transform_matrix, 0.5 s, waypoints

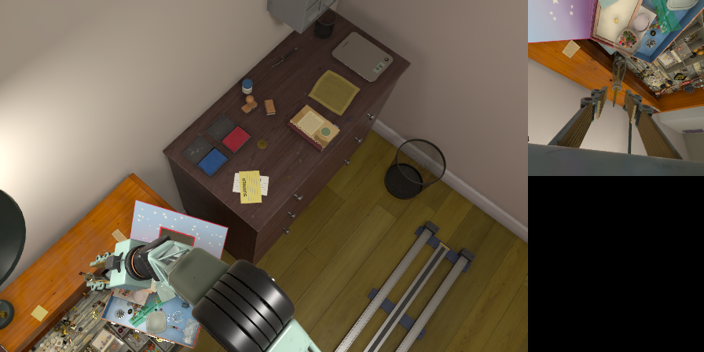R 846 377 195, 38 55 -74, -82 57 -1, 45. Base. Camera 401 176 1561, 30 -26 -92, -55 -84 6
matrix: -0.417 -0.824 0.384 0.846 -0.617 0.566 0.547 0.377 -0.668 -0.009 -0.744 0.195; gripper: 0.045
base: 0.000 0.000 0.000

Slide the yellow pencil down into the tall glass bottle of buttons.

matrix: -0.419 -0.825 0.379 0.803 -0.619 0.565 0.546 0.315 -0.665 -0.006 -0.747 0.263
